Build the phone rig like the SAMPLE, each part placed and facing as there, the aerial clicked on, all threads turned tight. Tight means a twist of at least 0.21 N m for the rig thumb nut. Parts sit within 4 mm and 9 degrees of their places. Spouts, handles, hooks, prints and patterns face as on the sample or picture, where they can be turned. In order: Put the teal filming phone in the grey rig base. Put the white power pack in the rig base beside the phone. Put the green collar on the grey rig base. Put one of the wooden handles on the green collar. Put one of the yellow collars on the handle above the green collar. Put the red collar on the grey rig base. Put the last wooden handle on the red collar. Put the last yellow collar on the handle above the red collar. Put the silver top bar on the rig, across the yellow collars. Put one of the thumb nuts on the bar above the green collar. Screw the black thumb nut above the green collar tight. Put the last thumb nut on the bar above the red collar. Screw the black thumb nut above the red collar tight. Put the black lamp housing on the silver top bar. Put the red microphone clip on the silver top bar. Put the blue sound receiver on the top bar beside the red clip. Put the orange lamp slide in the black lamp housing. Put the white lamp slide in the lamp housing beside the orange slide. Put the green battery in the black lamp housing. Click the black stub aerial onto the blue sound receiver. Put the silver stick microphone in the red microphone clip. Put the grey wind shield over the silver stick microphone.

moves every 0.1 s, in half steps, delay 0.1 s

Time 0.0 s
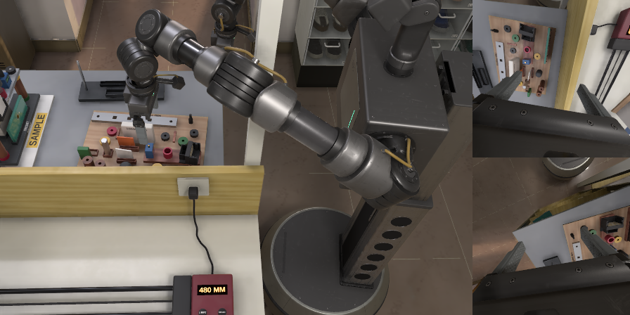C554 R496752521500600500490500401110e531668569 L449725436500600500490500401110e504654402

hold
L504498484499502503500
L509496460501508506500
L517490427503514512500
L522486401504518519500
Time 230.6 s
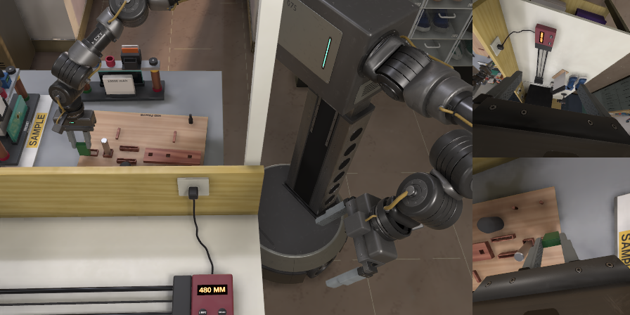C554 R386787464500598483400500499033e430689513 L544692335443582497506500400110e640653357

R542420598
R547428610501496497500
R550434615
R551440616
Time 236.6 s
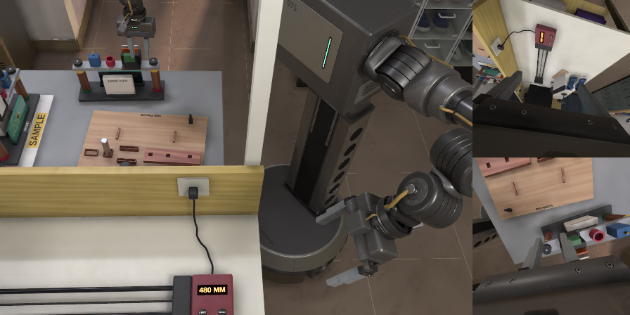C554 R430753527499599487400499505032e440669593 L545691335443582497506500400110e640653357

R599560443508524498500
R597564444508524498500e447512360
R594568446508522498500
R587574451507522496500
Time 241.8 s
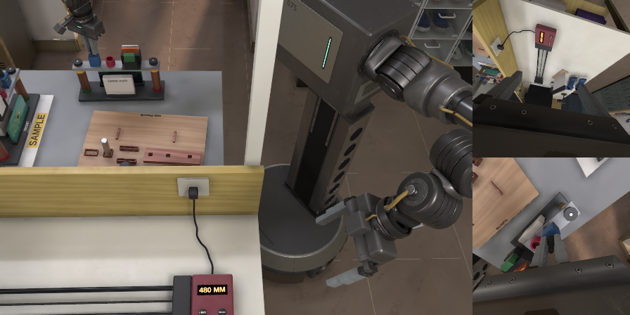C554 R386757538500600500410500544014e431667574 L544691335443582497506500400110e640653357

R500510500
R500510500
R500510500
R500510500
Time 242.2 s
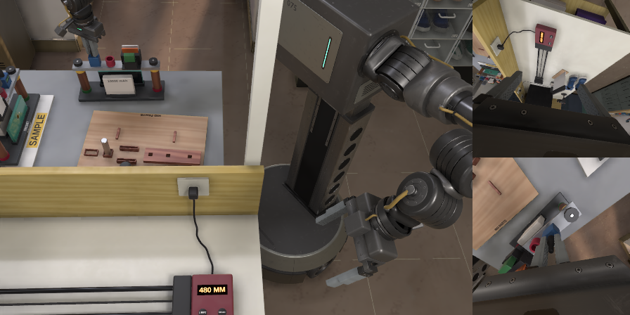C554 R386759538500600500410500544014e431668573 L544691335443582497506500400110e640653357

R500514500
R500518500
R500520500
hold
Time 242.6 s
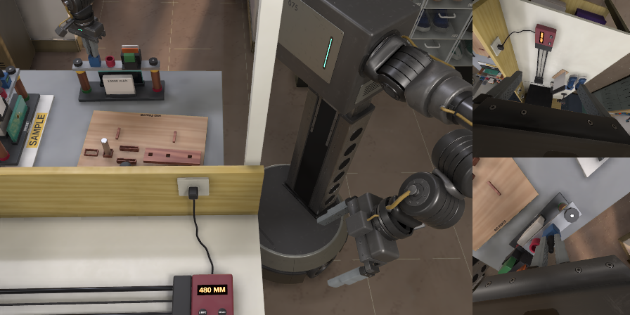C554 R386760538499600501410499544014e430668573 L545691335442582497506500400110e640653357

hold
R501510502
R501504502501500497511
R501502502
hold
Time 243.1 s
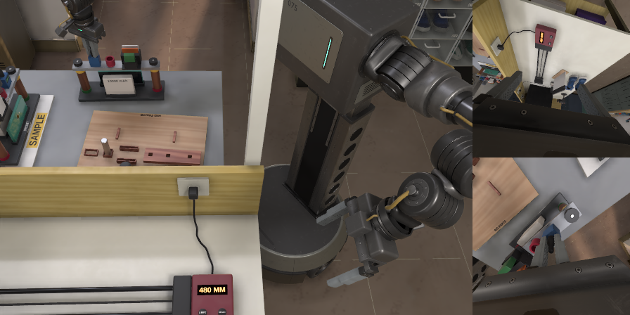C554 R386760538500600501410499544016e430668573 L545692335443582497506500400110e640653357

hold
R502492499
R502470499
R500446496e506470506
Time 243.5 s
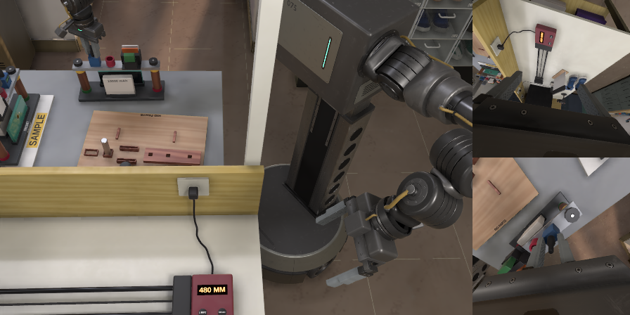C554 R386760538500600501410500544025e430668573 L545691335443582497506500400110e640653357

R504434479e504462495
R511438456500498500511e499462479
R521468418500496500500
R527500386500496500500
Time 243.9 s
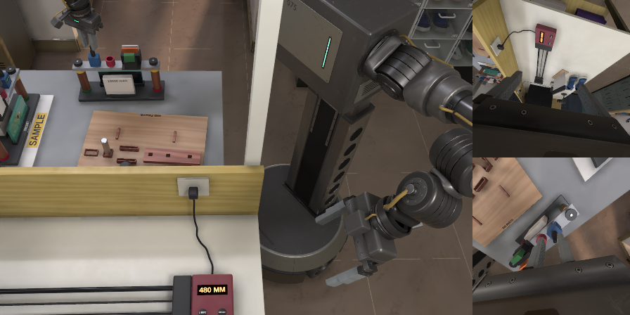C554 R387748534500600500410500543025e431662572 L544691335443582497506500400110e640653357

R530530370500496500500
R530546370500496500500
R529552373499494498500
R530554375
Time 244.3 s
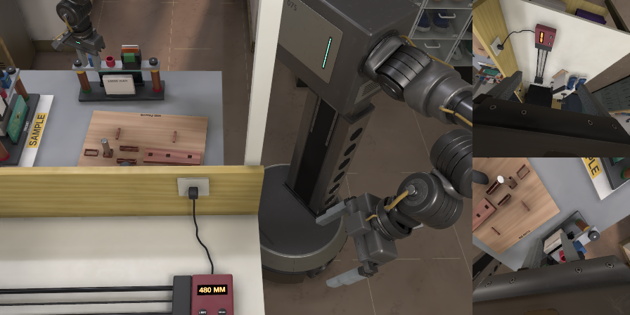C554 R393752509500600501409499541036e427663555 L544691335443582497506500400110e640652357

R531556372498496501500
R530562375498496501500
R528568383498494501500
R525574397
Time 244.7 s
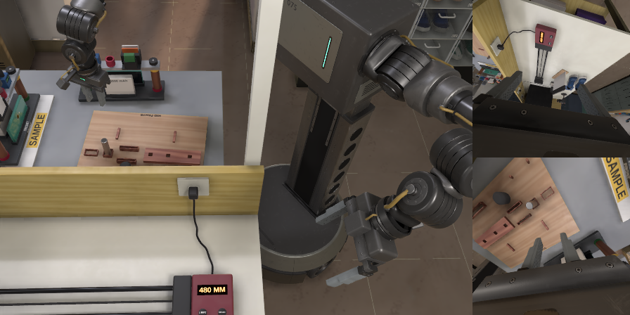C554 R399763484500600500407500538036e425670533 L544691335443582497506500400110e640652357

R517568431
R508556463
R503532489
R499512498498498501500
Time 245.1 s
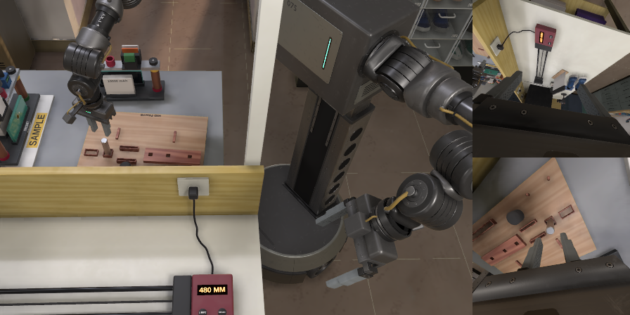C554 R402777468500600500407500536036e428680517 L544692335443582497506500400110e640652357

hold
hold
hold
R500518500
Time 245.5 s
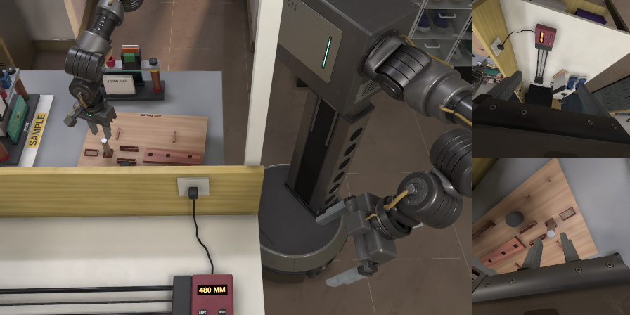C554 R402779468500600500406500535036e428681516 L544691335443582497506500400110e640652357

R500540500e503520486
R500552500
R500548500
R500542500
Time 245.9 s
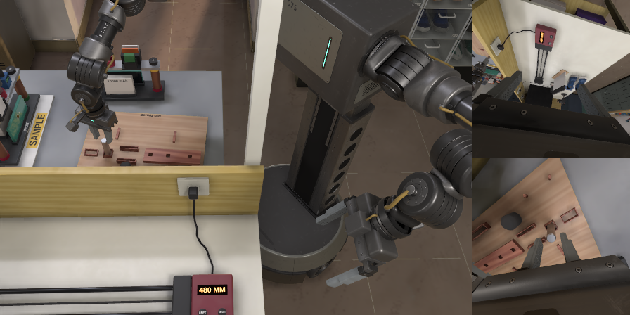C554 R402785468500600500406500535036e429685514 L545691335443582497506500400110e640653357

R500532500500500500478
R501518502
hold
R500500500
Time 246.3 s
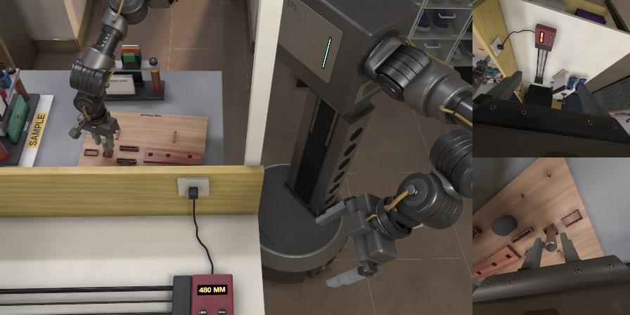C554 R402792468500600500406500535036e430689512 L544691335443582497506500400110e640653357

hold
hold
hold
hold
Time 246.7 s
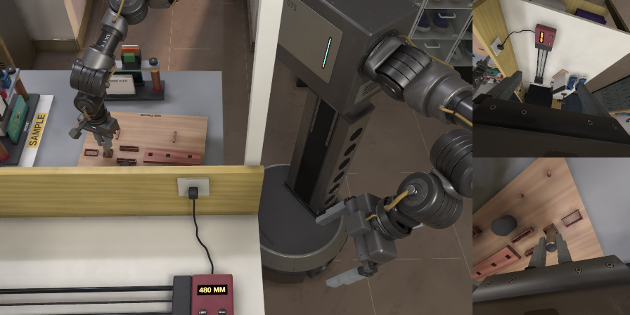C554 R402792468500600500406500535019e430690513 L544691335443582497506500400110e640653357

R500496500
R500478500500500500492
R499456503
R498428520500502500500
R500412542
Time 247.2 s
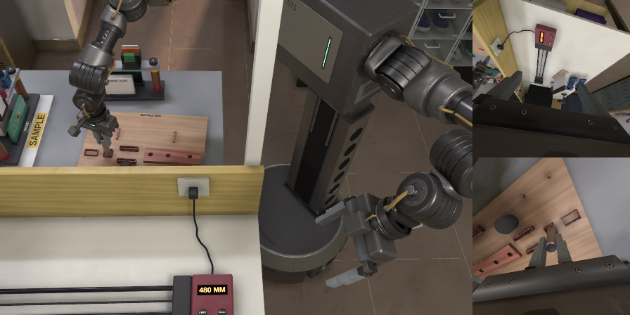C554 R402788468500600500406500535019e429686514 L544691335443582497506500400110e640653357

R497408576500502500500
R495416605500504500500
R493426625501506497500
R492434631501506497500
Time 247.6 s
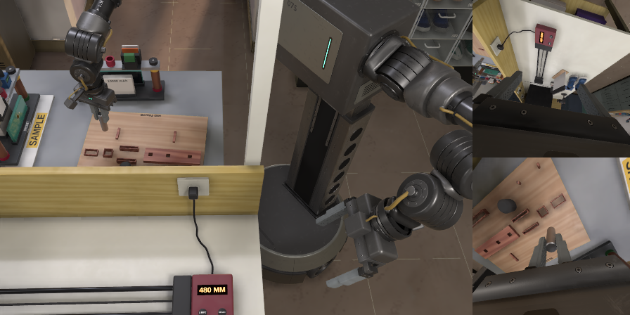C554 R402770481499600500407499537019e425674532 L545692335443582497506500400110e640653357

R493438632
R494440634502504499500
R495440636502506499500e527470624
R495446636502506499500e534474615
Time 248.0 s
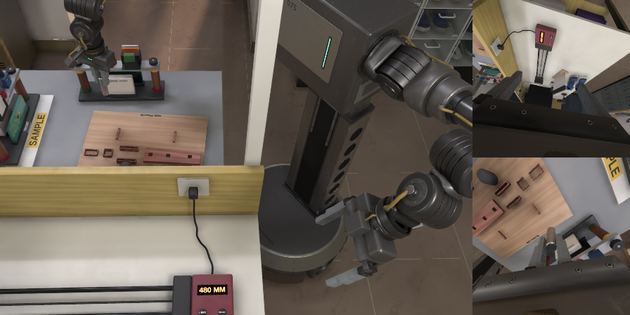C554 R400757507500600499408500540019e427666558 L544691335443582497506500400110e640653357

R492458628500504500500
R492474616500504500500
R494500580
R497518541502502499500
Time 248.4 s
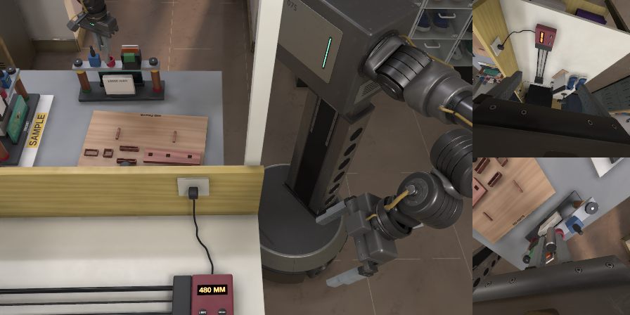C554 R399748533500600499410500543019e434663580 L545691335443582497506500400110e640653357

R498518513
hold
hold
hold
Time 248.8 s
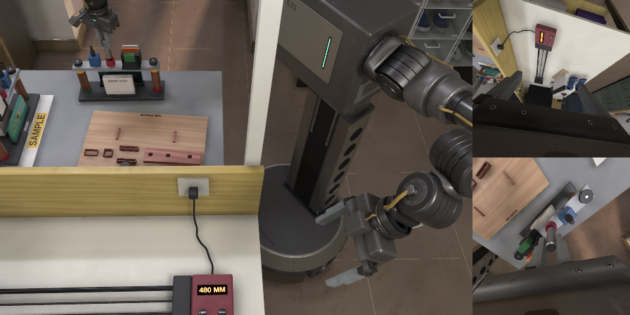C554 R398751539500600500410500544019e435665584 L544691335443582497506500400110e640653357

R501500502
hold
hold
R500502500
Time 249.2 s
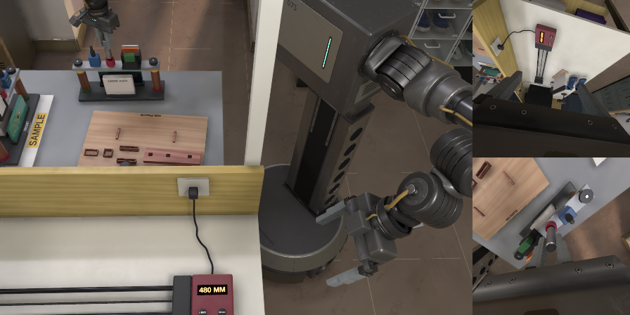C554 R399751539500600500410500544019e435665584 L544691335443582497506500400110e640653357

R500504500
R501508502
R501510502
R501510502
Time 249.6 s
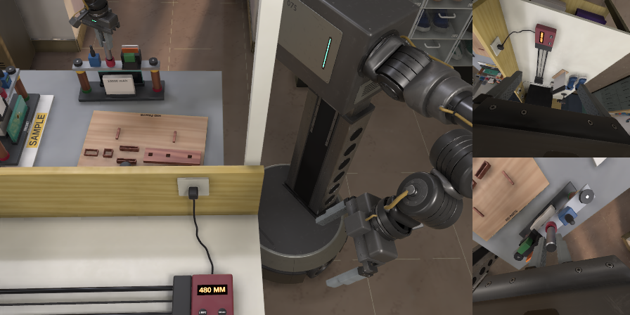C554 R399752539500600500410500544019e435666584 L544691335443582497506500400110e640653357

R500510500
R500512500
R500514500
R500516500
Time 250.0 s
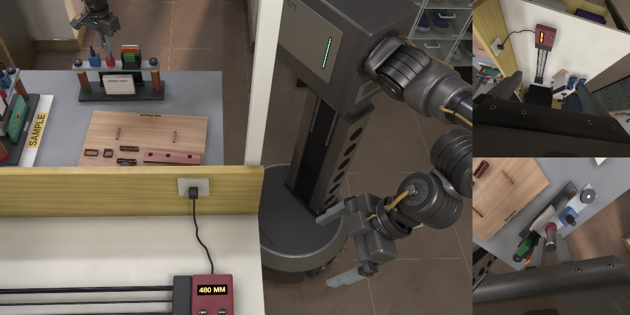C554 R399754539500600500410500544019e435667584 L545691335443582497506500400110e640653357

R501518502
R501520502
R501522502
R499522503
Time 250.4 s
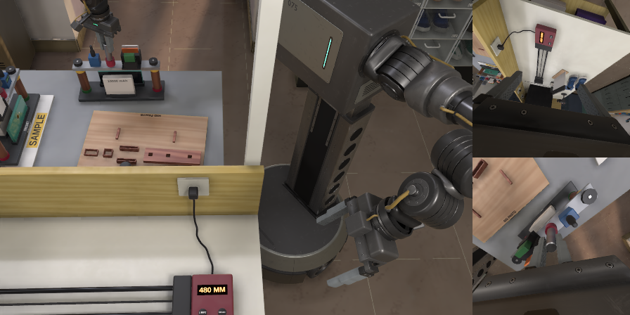C554 R399755539499600500410500544019e435667583 L545691335443582497506500400110e640653357

R499520503
hold
hold
hold
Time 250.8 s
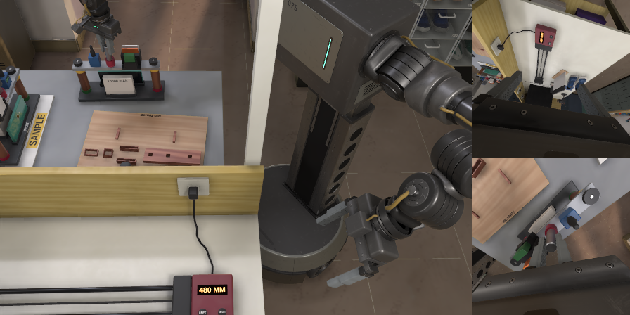C554 R399757539500600500410500544019e435668583 L545691335443582497506500400110e640653357

hold
R501506502
R501504502
R500502500
hold
R500506500
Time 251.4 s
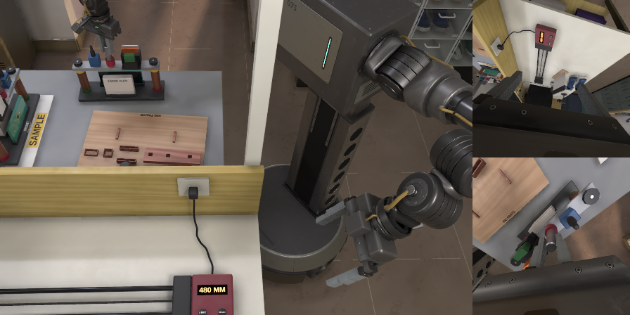C554 R399757539500600500410500544019e435668583 L544691335443582497506500400110e640653357

R501510502
R501514502
R501516502
R499520503
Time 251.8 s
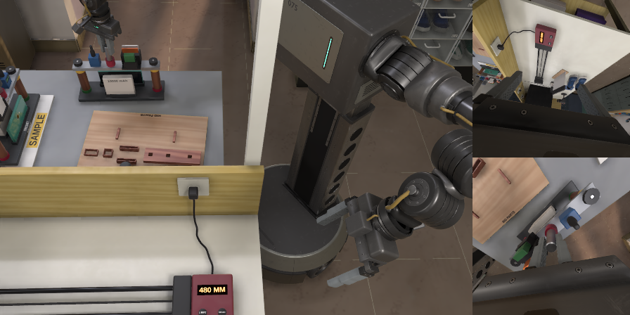C554 R399758539499600500410499544019e435668583 L545691335442582497506500400110e640653357

R499520503
hold
hold
hold
R499510503
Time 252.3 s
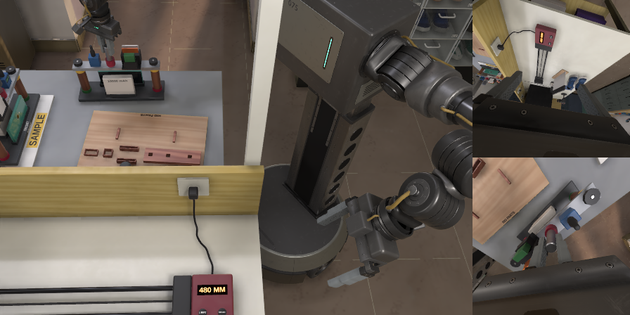C554 R399758539499600500410500544019e435668583 L545691335442582497506500400110e640653357

R499502503502500499511
hold
hold
R501502502500500500500
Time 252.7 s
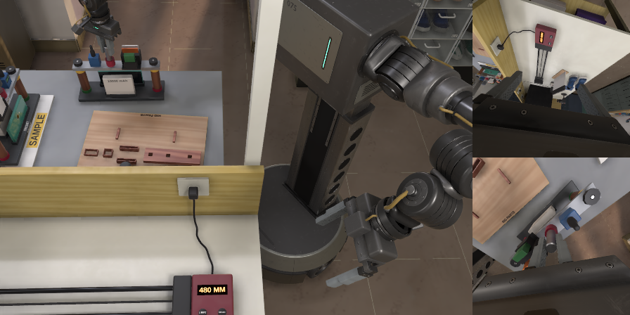C554 R399758539500600500410500544027e435668583 L544691335443582497506500400110e640653357

R500494500
R500472500
R501450497
R503442489
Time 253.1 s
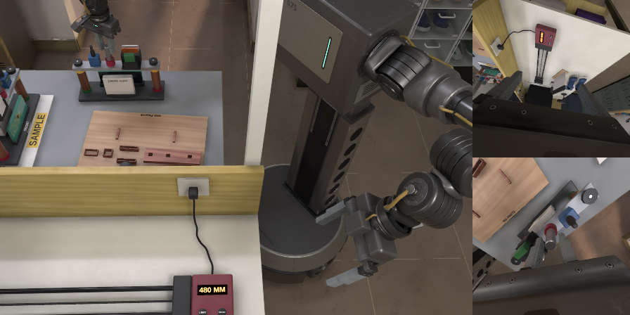C554 R398755539500600500410500544030e435668583 L544691335443582497506500400110e640653357

R508450474500500500522
R515474440500498500500e486474462
R522502408
R526524384502496499500
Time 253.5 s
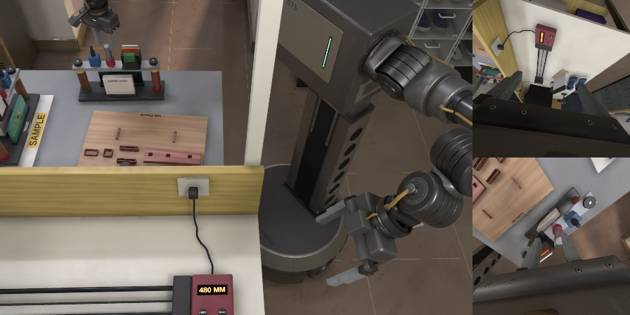C554 R401747531499600500410500543046e434663581 L545691335443582497506500400110e640652357

R531538377502496499500
R532544374500496500500
R532548374497496499500
R531548377497496499500e483518389
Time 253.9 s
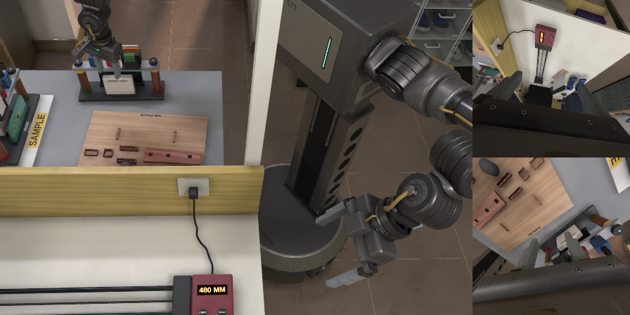C554 R407755506500600501409500541052e428664561 L544691335443582497506500400110e640652357

R530548378498496501500
R530548375500496500500
R530548375500496500500
R531552377
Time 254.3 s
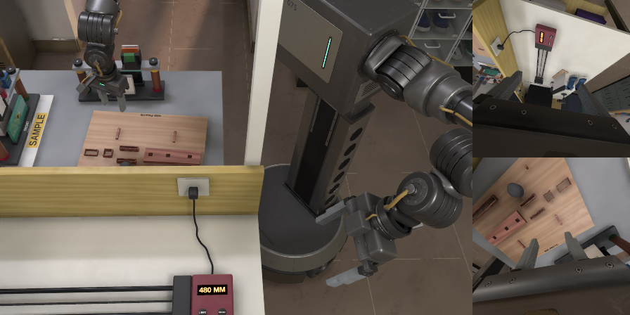C554 R413765480500600501408500539052e425668537 L544691335443582497506500400110e640652357

R530554382498496501500
R528564390
R522568403498496501500
R515566435
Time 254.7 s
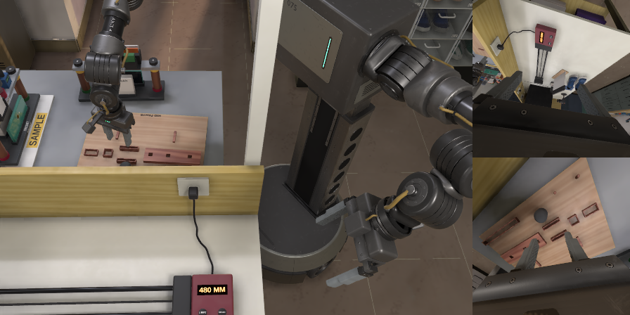C554 R419777457500600500407500537052e429677512 L545691335443582497506500400110e640652357

R509552464
R503530489
R499510498
hold
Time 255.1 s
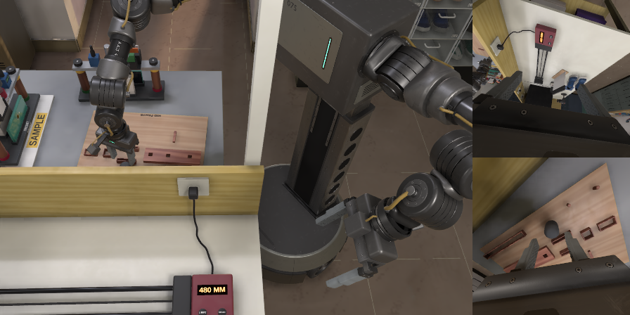C554 R420786450500600500407500536052e434686502 L544691335443582497506500400110e640652357

hold
hold
R500524500
R500548500
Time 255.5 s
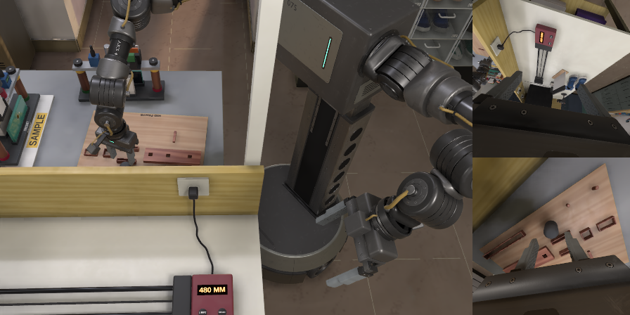C554 R420786450500600500407500536052e434686502 L545691335443582497506500400110e640652357

R500564500
R497562499
R500552500
R501536502500500500496
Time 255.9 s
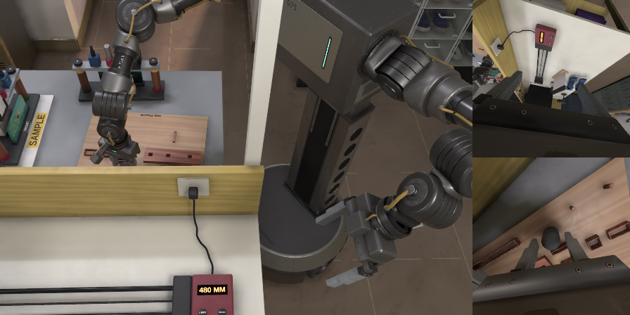C554 R420798450500600500407500536052e436694499 L544691335443582497506500400110e640653357

R500518500
R500508500
R500500500500500500496
hold
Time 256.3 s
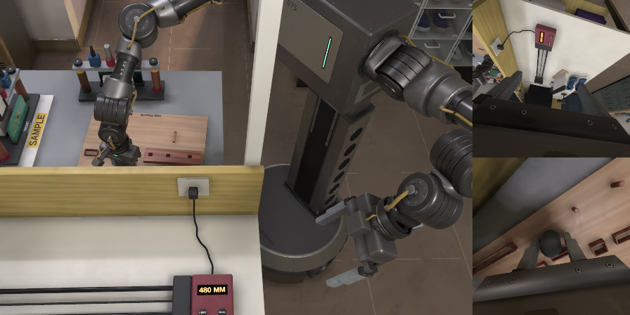C554 R420802450500600500407500536044e438698498 L545691335443582497506500400110e640652357

R500498500500500500496
R500500500
R500500500498500501496
hold
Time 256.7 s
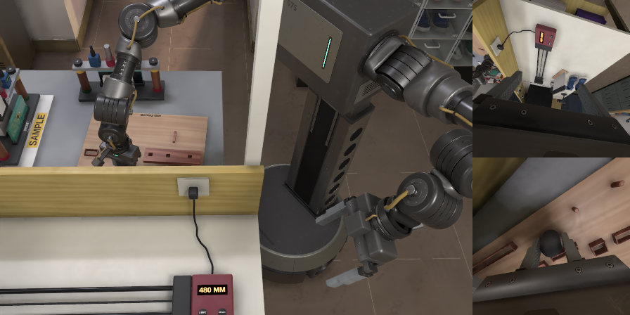C554 R420802450500600500407500536036e438697498 L544691335443582497506500400110e640652357

R500500500500500500496
hold
R500500500500500500496
R501496502
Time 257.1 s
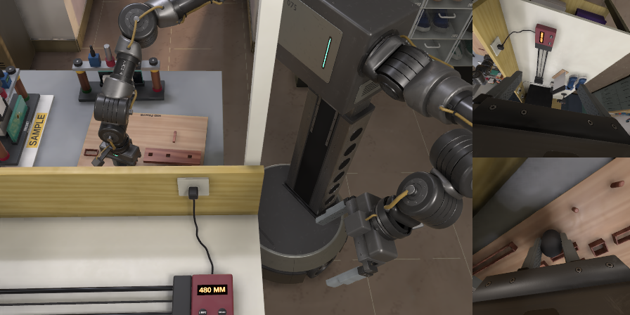C554 R420802450500600500407500536036e438698498 L544691335443582497506500400110e640652357

R501480502
R499460505
R494436525500502500500
R486418550502506499500e464430556
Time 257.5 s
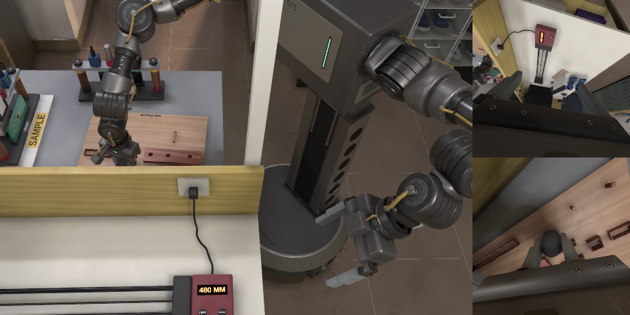C554 R420796450500600499407500536036e436695500 L544691335443582497506500400110e640652357

R482412578502510499500
R476416600502512499500
R474424613500512500500
R470428618500514500500
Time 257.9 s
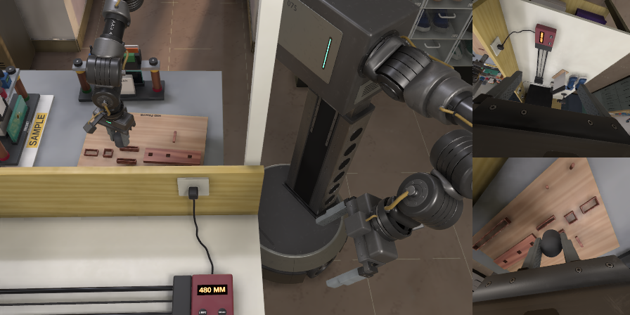C554 R416779467499600500409499542036e428681516 L545691335443582497506500400110e640653357

R471432620501514497500
R472436617501514497500
R473436619502514499500
R472436617502514499500
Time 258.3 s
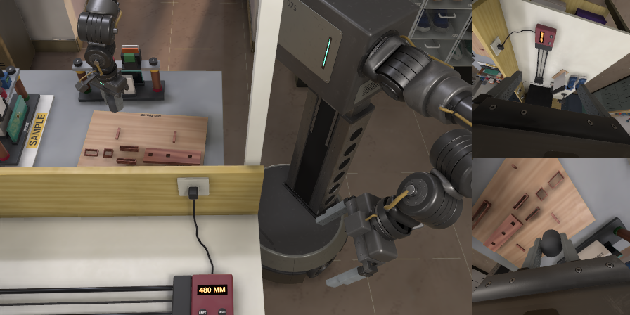C554 R410765490500600499414500551036e425671541 L544691335443582497506500400110e640653357

R471434620500512500500
R471436620500512500500e525468608
R471438620502514499500e530470601
R470442618502514499500e532468586
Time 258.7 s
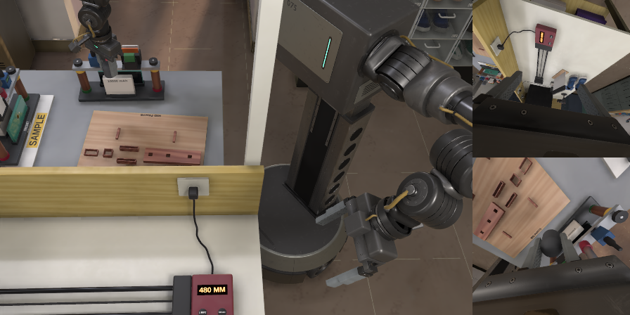C554 R404752515500600499419500558036e428665565 L544691335443582497506500400110e640653357

R473456611502514499500e533480578
R475472599503512501500e529494569
R483498566e517506541
R491516536500504500500
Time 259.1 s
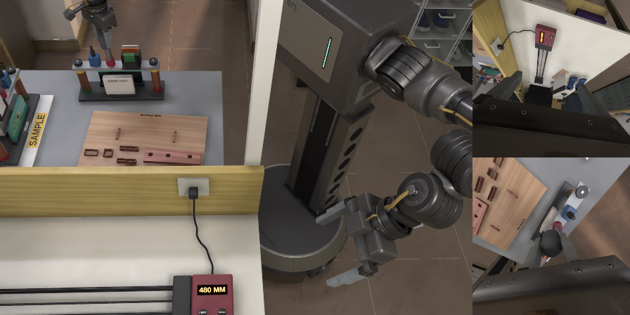C554 R399744536500600500424500565036e435661581 L545691335443582497506500400110e640653357

R496516512500502500500
hold
hold
hold
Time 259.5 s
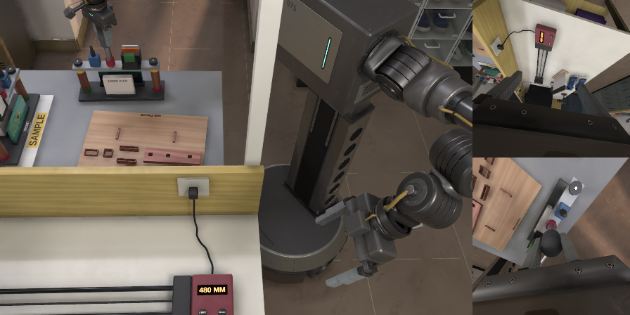C554 R399747539500600500425500566036e436663584 L544691335443582497506500400110e640653357

hold
R500502500
R497504499
R499506498
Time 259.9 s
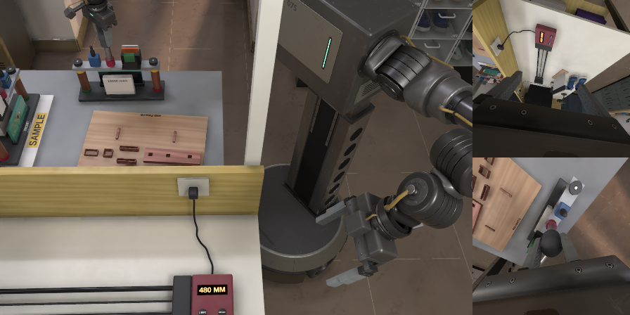C554 R399747539500600500425500566036e436663584 L544691335443582497506500400110e640653357

R500508500
R500510500
R500510500
R500512500
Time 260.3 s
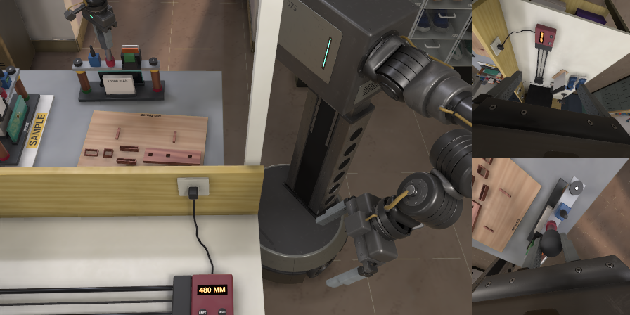C554 R398749539500600500425500566036e436663584 L545691335443582497506500400110e640653357

R500512500
R500512500
R500512500
R500514500
